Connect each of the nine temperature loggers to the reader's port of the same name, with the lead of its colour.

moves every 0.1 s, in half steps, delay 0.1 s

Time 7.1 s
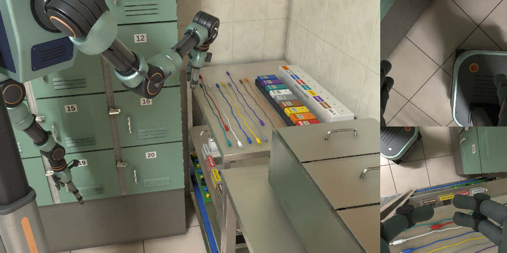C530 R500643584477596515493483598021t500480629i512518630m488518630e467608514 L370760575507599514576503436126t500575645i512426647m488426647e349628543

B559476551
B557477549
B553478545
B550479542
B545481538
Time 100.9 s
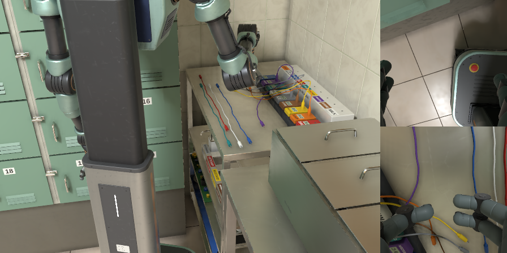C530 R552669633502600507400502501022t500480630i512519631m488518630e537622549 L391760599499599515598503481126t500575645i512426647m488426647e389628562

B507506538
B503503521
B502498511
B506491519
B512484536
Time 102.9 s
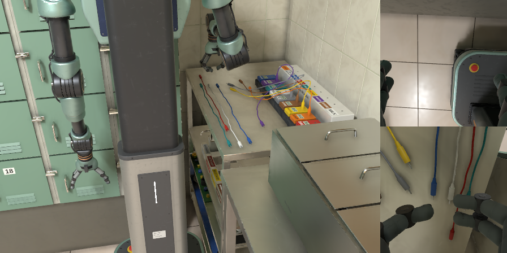C530 R524669679500600508406502466022t500480630i512519631m488518630e538622597 L385760591494599514599503517126t500575645i512426647m488426647e396628554

R514536528499520502500
R518544533499522504500
R517540530500520503500
R511522518500514500500
R503504502
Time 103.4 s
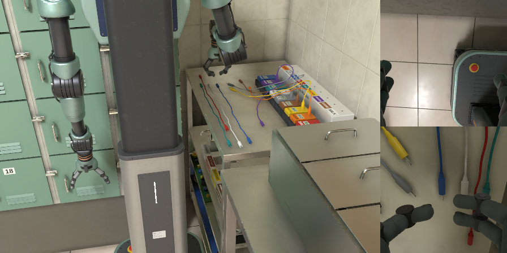C530 R528678686499600507402500482022t500480630i512519631m488518630e537621603 L385760591494599514599503517126t500575645i512426647m488426647e396628554

hold
hold
hold
hold
R505532484498500509500
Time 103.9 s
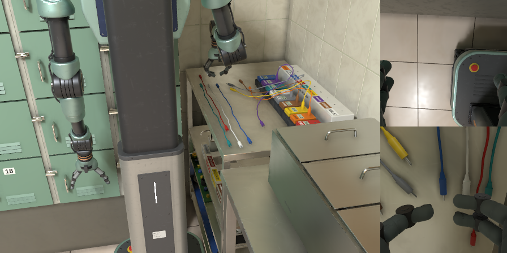C530 R528678686499600507401500483022t500480630i512519631m488518630e536620603 L385760590494599514599503517126t500575645i512426647m488426647e396628554

R509562467498500516500
R510560473499500512500
R503536490
R498520499
R498512499
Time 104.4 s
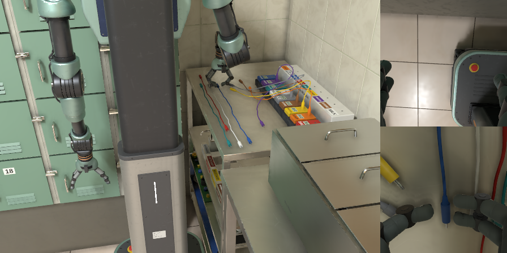C530 R530690682492599506402493483022t500480630i512519631m488518630e539621600 L385760590494599514599503517126t500575645i512426647m488426647e396628554

hold
hold
R500498497t500505500i500496500m500496500
R500500497t500506500i500495500m500495500
Ri500495500
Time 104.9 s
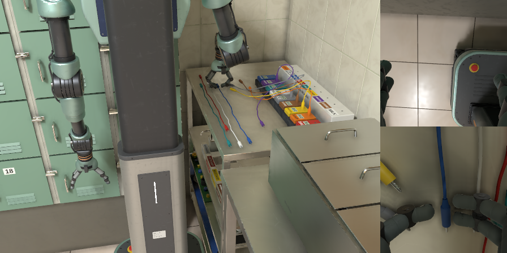C530 R529692682492599506402493483018t500482630i512517631m488517630e538621600 L385760590494599514599503517126t500575645i512426647m488426647e396628554

Rt500504500i500495500m500496500
Ri500495500m500496501
Rt500503500i500495500m500496501
Rt500503500i500495500m500496501
Rt500499500i500495500m500501500
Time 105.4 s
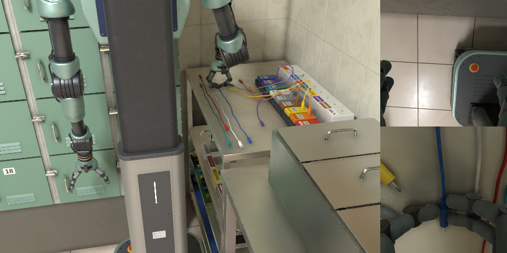C530 R529691682491599506402493483006t500487630i512510631m488511631e538621600 L385760590494599514599503517126t500575645i512426647m488426647e396628554

Rt500501499i500499499m500499499
Rt500505496i500496497m500495497
Rt500509495i500494496m500492497
Rt500509495
Ri500493497m500493497
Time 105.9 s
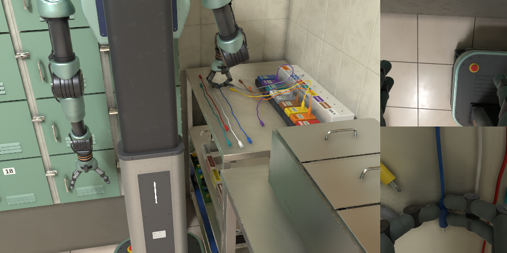C530 R529691682492599506402493483005t500488629i512508630m488510630e538621600 L385760590494599514599503517126t500575645i512426647m488426647e396628554

Rm500492496
R500502497t500509495i500493496
hold
hold
hold
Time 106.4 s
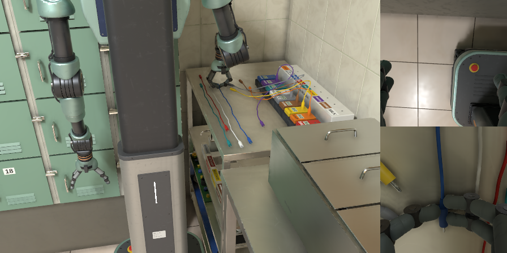C530 R529691682492599506402493483004t500488629i512508630m488510630e538621600 L385760590494599514599503517126t500575645i512426647m488426647e396628554

hold
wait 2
R500496497
R500488497
R501478496
R502468491500496497500
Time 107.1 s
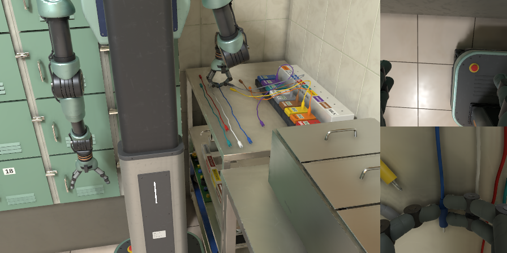C530 R529690682492599506402493483004t500488630i512508630m488510631e539621600 L385760590494599514599503517126t500575645i512426647m488426647e396628554

R505460486500476483500
R511450481499454464500
R517428473494438454500
R527404467489432447500
R545396469486438445500
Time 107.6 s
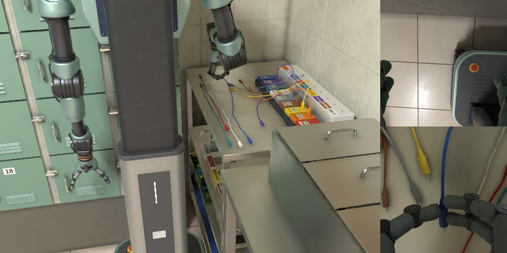C530 R533675677517598505416517449004t500488630i512508630m488510631e536623597 L385760590494599514599503517126t500575645i512426647m488426647e396628554

R565394476484444444500
R586412489482454447500
R605430503483460445500
R614450517485466447500
R618462525485470447500
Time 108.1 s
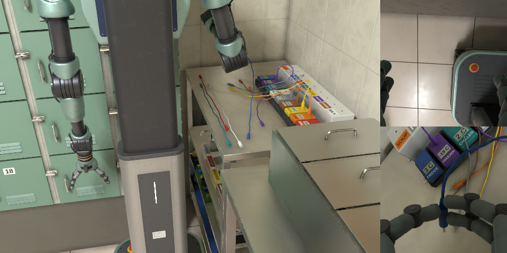C530 R556652675560580509463538415004t500488630i512508630m488510631e537623594 L385760590494599514599503517126t500575645i512426647m488426647e396628554

R622478530483470443500
R616496531482470440500
R601518525480468440500
R584540517478468442500
R558556506478468446500
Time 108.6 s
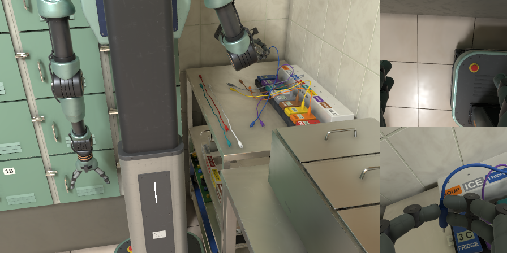C530 R590651684591536522513526404004t500488630i512508630m488510631e544621592 L385760590494599514599503517126t500575645i512426647m488426647e396628554

R533564499478466452500
R514558498481468459500
R507548498483470465500
R501540498490482480500
R498532499498494493500
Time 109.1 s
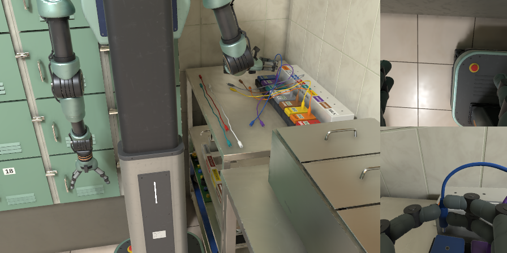C530 R595664684591510541541501409004t500488630i512508630m488510631e541623589 L385760590494599514599503517126t500575645i512426647m488426647e396628554

R498518499500498500500
hold
R500498497
hold
hold
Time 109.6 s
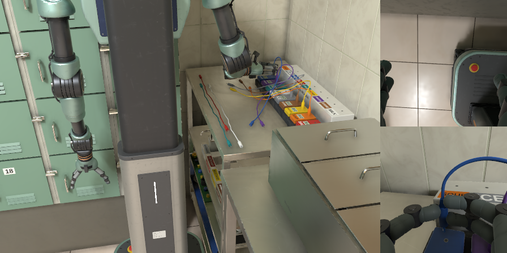C530 R595668685590509542543500409004t500488630i512508630m488510631e539623590 L385760590494599514599503517126t500575645i512426647m488426647e396628554

hold
hold
hold
R495504494499500502500
R492512491499500504500
R495514494
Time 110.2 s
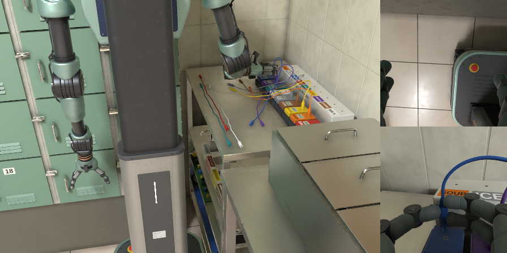C530 R594669684590511542543500409004t500488630i512508630m488510631e539623590 L385760590494599514599503517126t500575645i512426647m488426647e396628554

R501510498
R502508501
R500508500
R498510499
R500514497
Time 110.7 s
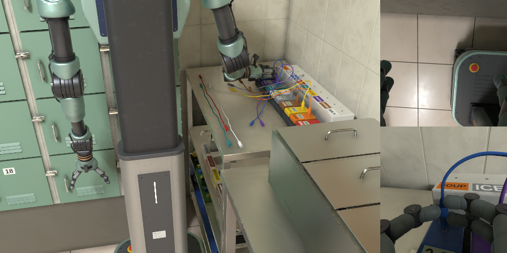C530 R594672684590511542542500409004t500488629i512508631m488510631e538623592 L385760590494599514599503517126t500575645i512426647m488426647e396628554

hold
R498506499
hold
hold
hold
R498506499
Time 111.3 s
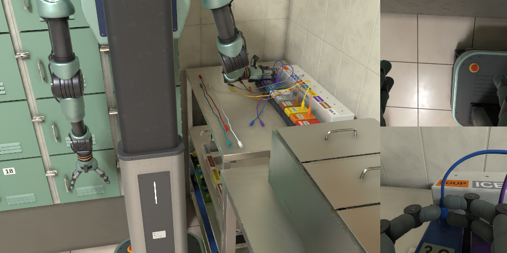C530 R594673684590511542542500409004t500488629i512508631m488510631e537623593 L385760590494599514599503517126t500575645i512426647m488426647e396628554

R497516498t500513491i500489493m500488493
R494526495t500516489i500487492m500486492
R494534495
R494534495m500485491
R494534495t500516489
